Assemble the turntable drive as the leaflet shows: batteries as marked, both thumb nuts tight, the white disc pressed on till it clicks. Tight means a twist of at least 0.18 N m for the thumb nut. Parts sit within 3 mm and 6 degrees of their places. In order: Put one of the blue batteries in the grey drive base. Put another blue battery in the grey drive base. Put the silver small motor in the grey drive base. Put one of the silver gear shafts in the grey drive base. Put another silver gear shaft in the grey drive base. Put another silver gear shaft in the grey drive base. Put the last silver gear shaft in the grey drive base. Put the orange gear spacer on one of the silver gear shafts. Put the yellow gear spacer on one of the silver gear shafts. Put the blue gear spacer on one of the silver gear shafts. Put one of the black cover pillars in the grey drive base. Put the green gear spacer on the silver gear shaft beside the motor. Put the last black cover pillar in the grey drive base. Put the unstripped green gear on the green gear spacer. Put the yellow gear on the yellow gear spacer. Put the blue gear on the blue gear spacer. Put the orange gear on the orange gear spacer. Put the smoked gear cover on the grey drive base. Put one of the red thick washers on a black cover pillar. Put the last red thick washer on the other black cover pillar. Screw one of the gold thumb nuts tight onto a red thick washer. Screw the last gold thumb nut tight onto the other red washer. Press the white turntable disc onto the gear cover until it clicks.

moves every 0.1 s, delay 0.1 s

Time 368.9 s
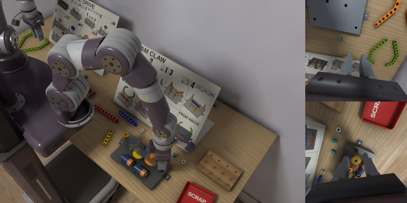C551 R510733372500600500495500400038e481613382 L363723532500600500423500563023e363605498

R499500500500496500500
R499501500500489500500
R499500500500479500500
R499500500500470500500
R500499500500460500500
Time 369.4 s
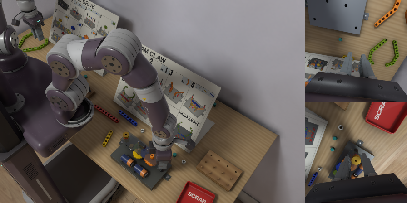C551 R510734372500600500511500401033e481613382 L363723532500600500423500563023e363605498

R500499500500451500500
R500499500500445500500
R499500500500443500500
R499500500500443501500
R499499500500443501500
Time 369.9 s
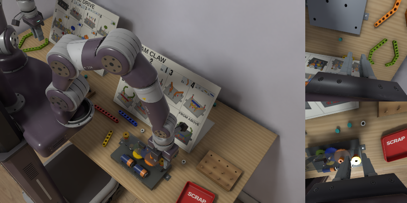C551 R510734372500600500584500446033e481613382 L363723532500600500423500563023e363605498

R500499500500443500500
R499499500500443500500
R499499500500443501500
R500499500500442501500
R500500499500443500500
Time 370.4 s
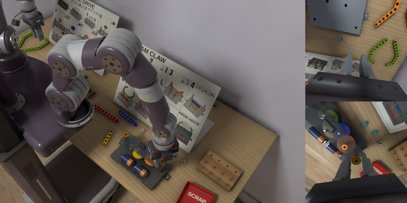C551 R510734372499600499589501546033e482613382 L363723532500600500423500563023e363605498

R499500499500444500500
R499500500500444501500
R499499500500444501500
R499499500500442500500
R499499500500443500500
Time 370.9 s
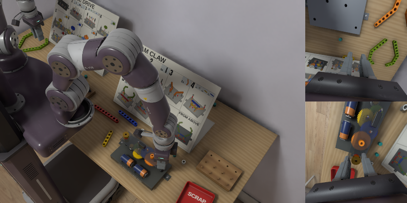C551 R510734372499600499506501600033e482613382 L363723532500600500423500563023e363605498

R500500500500443500500
R500500500500443500500
R500499500500443500500
R499499500500444500500
R499499500500444500500
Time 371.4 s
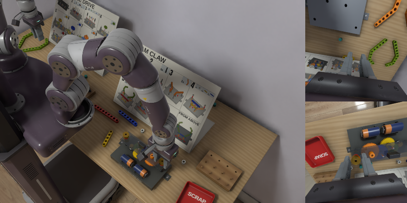C551 R510734372500600500416500555033e482613382 L363723532500600500423500563023e363605498

R500499499499442500500
R500499499499443500500
R500500500500444500500
R499500500500447500500
R499499500500455500500
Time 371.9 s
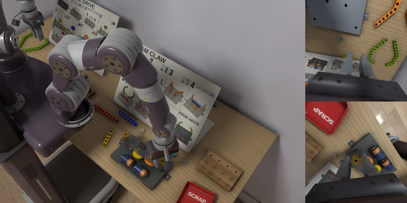C551 R510734372500600499410500456033e482613382 L363723532500600500423500563023e363605498

R500499500500469500500
R500499500500485500500
hold
hold
R499500500500501500467
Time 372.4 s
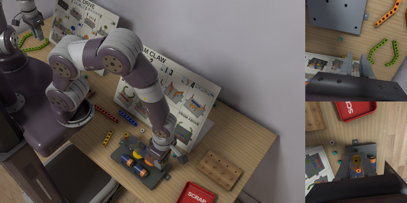C551 R510734372500600499441500419033e482613382 L363723532500600500423500563023e363605498

hold
hold
R500499500
R500499500500510500500
R500499500500529500500
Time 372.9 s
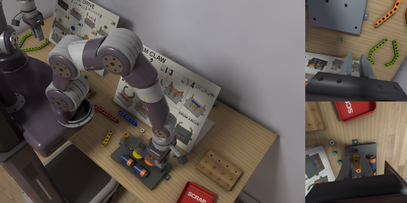C551 R510734372500600499440500420024e482613382 L363723532500600500423500563023e363605498

R500499500500545500500
R500499500500553500500
R500499500500556500500
R499499500500556499500
R499499500500557499500
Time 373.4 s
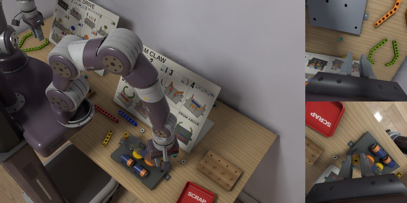C551 R510734372500600499401499484024e482613382 L363723532500600500423500563023e363605498

R499499500500557500500
R499499500500558500500
R499499500500557500500
R499499500500557500500
R499499500500557500500
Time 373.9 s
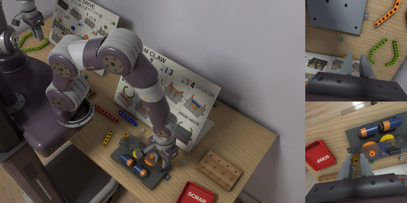C551 R510734372499600499437500578024e482613382 L363723532500600500423500563023e363605498

R499499500500557499500
R499499500500557499500
R499499500500558500500
R499499500500557500500
R499499500500557500500
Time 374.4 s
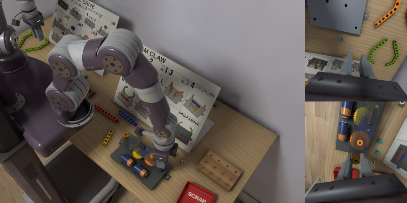C551 R510734372499600499535501594024e482613382 L363723532500600500423500563023e363605498

R499499500500557499500
R499499501500557499500
R499499501500557500500
R499499501501557500500
R499499501500558499500
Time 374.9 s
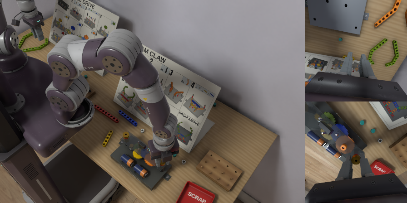C551 R510734372499600500598501518024e482614382 L363723532500600500423500563023e363605498

R499499501500557499500
R499499501500556499500
R500498501500557500500
R500498500500557500500
R500498500500556499500
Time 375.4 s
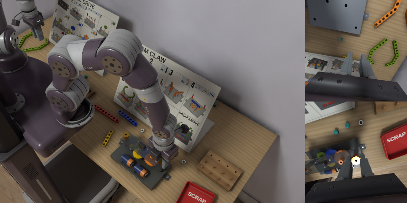C551 R510734372499600500565500424024e482614382 L363723532500600500423500563023e363605498

R500498500500551499500
R500498500500538499500
R500498500500519500500
hold
hold
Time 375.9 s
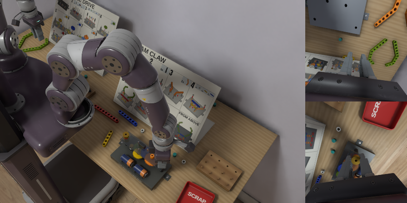C551 R510734372500600500495500400024e482614382 L363723532500600500423500563023e363605498

hold
hold
R500498500500500499515
R500498500500500499508
R499499500500498500500
R499500500500492500500
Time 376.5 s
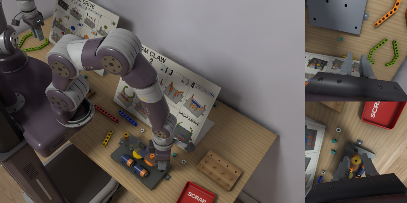C551 R510734372500600500494500400032e481613382 L363723532500600500423500563023e363605498

R499501500500484500500
R499501500500474500500
R499500500500465500500
R500499500500455500500
R500499500500447500500
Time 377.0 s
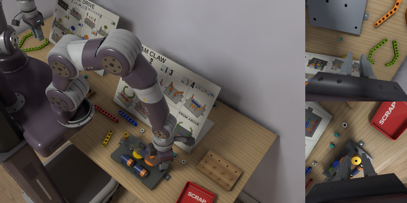C551 R510734372500600500530500405032e482614382 L363723532500600500423500563023e363605498

R500499500500443500500
R499499500500442500500
R499499500500444500500
R499499500500443500500
R500500500500443501500
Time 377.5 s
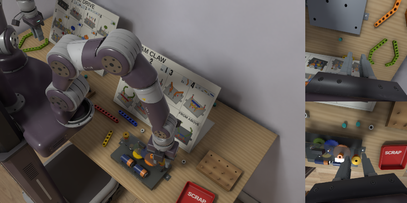C551 R510734372500600500597500474032e482614382 L363723532500600500423500563023e363605498

R500500500500443501500
R499499500500443500500
R499499500500443500500
R499499500500443500500
R500499500500443500500
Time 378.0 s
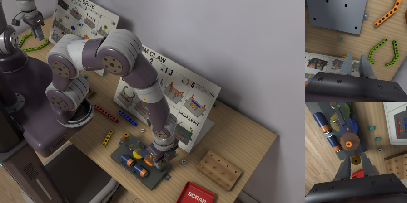C551 R510734372499600500571501570032e482614382 L363723532500600500423500563023e363605498

R500499499500444500500
R499500499500443501500
R499500500500443501500
R500499500500443500500
R499499500500443500500
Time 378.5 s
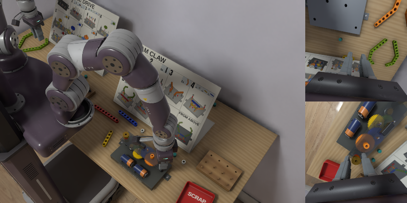C551 R510734372499600500475500597032e482614382 L363723532500600500423500563023e363605498

R499500500500443500500
R500500500500443500500
R500499500500444500500
R499499500500443500500
R499499500500443500500
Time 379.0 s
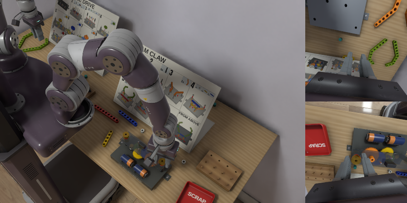C551 R510734372499600499404499527032e482613382 L363723532500600500423500563023e363605498

R499500499500443500500
R500500500500444500500
R500499500500450500500
R500499500500461500500
R499499500500477500500
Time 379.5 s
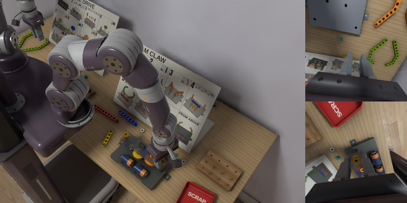C551 R510734372500600499425499433032e482613382 L363723532500600500423500563023e363605498

hold
hold
R500500499500500500468
hold
R500499500
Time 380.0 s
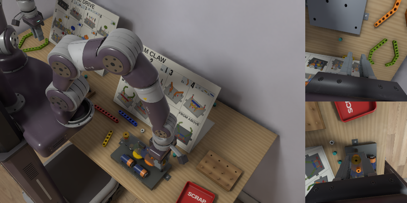C551 R510734372499600499441499420025e482613382 L363723532500600500423500563023e363605498

hold
R500499500500503499500
R500499500500520499500
R500499500500538499500
R500499500500549500500
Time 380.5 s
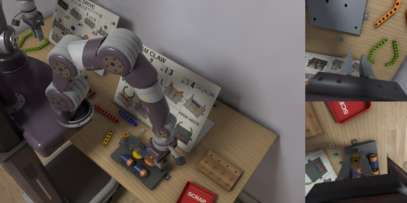C551 R510734372500600499427499432024e482613382 L363723532500600500423500563023e363605498

R500499500500555500500
R500499500500557500500
R499499500500557499500
R499499500500556499500
R499499500500558500500
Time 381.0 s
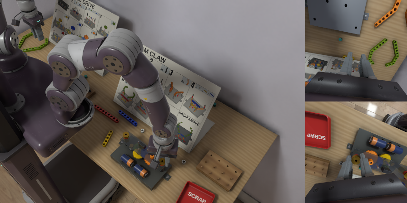C551 R510734372500600499403500526024e482613382 L363723532500600500423500563023e363605498

R499499500500557500500
R499499500500557500500
R499499500500557500500
R499499500500557500500
R499499500500558499500
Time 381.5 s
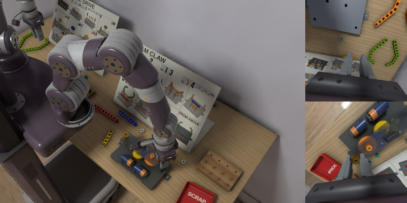C551 R510734372499600499473500596024e482614382 L363723532500600500423500563023e363605498

R499499500500558499500
R499499500500557500500
R499499500500556500500
R499499500500557500500
R499499501500557500500
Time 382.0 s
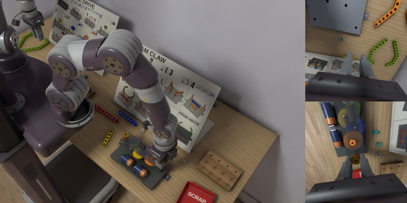C551 R510734372499600500570501572024e482614382 L363723532500600500423500563023e363605498

R499499501500557500500
R499499501500557499500
R499499501500558499500
R499499501500557500500
R499499501500557500500
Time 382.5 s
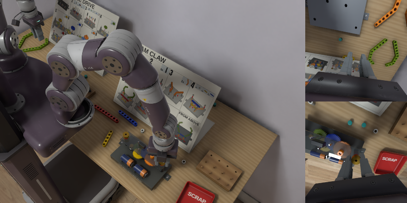C551 R510734372499600500597501475024e482614382 L363723532500600500423500563023e363605498

R500499501500557500500
R500499501500557499500
R500499500500556499500
R500499500500553499500
R500499500500547500500
